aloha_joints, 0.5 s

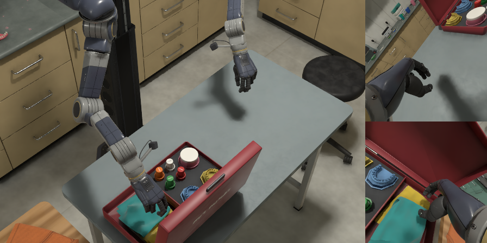R joints 59 43 -42 69 39 -66 -17, 564 -453 917, 0 0 -100, 100 -4 0, 42, tips 15 18 124, 24 75 125, 6 75 125, -10 40 66, -21 39 60. L joints 67 70 -108 115 43 -51 37, 439 169 943, 0 0 -100, -91 42 0, 20, tips 15 -29 124, 24 -64 125, 7 -64 125, -10 -41 66, -21 -39 60. Torso joints 654. Base. Camera 1246 -1075 2353, -45 50 -74, 74 67 0
[1.164, 1.230, -1.888, 2.007, 0.750, -0.897, 0.648, 0.21, 0.015, -0.029, 0.124, 0.024, -0.064, 0.125, 0.007, -0.064, 0.125, -0.010, -0.041, 0.066, -0.021, -0.039, 0.060, 1.022, 0.745, -0.741, 1.212, 0.673, -1.158, -0.303, 0.43, 0.015, 0.018, 0.124, 0.024, 0.075, 0.125, 0.006, 0.075, 0.125, -0.010, 0.040, 0.066, -0.021, 0.039, 0.060, 0.654, 0.000, 0.000, 0.000]

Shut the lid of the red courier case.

[1.164, 1.230, -1.888, 2.006, 0.750, -0.897, 0.648, 0.21, 0.015, -0.028, 0.124, 0.024, -0.065, 0.125, 0.007, -0.065, 0.125, -0.010, -0.041, 0.066, -0.021, -0.039, 0.060, 0.990, 0.799, -0.734, 1.225, 0.657, -1.241, -0.229, 0.43, 0.015, 0.019, 0.124, 0.024, 0.075, 0.125, 0.006, 0.075, 0.125, -0.010, 0.040, 0.066, -0.021, 0.039, 0.060, 0.654, 0.000, 0.000, 0.000]
